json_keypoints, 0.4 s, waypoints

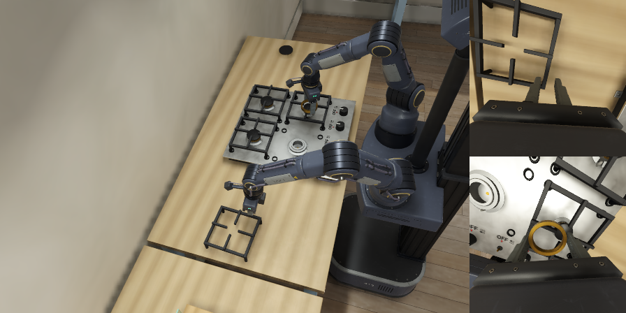R 423 -175 957, 0 -1 -100, 50 -87 1, 71. L 526 355 918, 13 0 -99, 7 -100 0, 26. Base. Camera 220 990 2180, 28 -54 -80, -94 -32 -12
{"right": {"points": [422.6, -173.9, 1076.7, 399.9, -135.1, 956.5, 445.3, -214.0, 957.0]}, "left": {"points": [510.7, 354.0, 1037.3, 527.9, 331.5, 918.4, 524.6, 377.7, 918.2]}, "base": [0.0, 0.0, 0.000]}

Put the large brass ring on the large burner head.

{"right": {"points": [431.1, -34.9, 1057.7, 412.2, -2.2, 937.6, 450.1, -68.0, 937.8]}, "left": {"points": [547.2, 440.3, 1036.3, 546.3, 416.7, 916.4, 549.2, 463.0, 916.2]}, "base": [0.0, -0.1, 0.000]}
